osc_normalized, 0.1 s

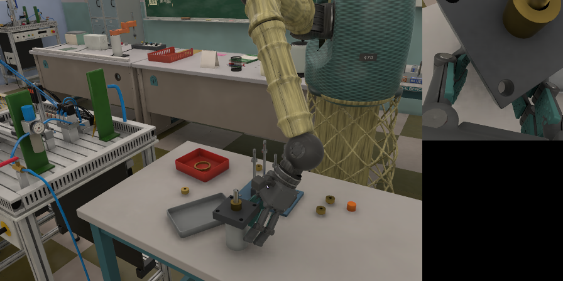R 908 -358 39, 21 -51 -84, -92 -39 0, 63. Base. Camera 1600 -281 607, -88 -21 -43, -21 98 -5

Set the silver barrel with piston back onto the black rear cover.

[0.000, 0.000, 0.000, 0.000, 0.000, 0.000, -0.13, 0.000, 0.000, 0.000]
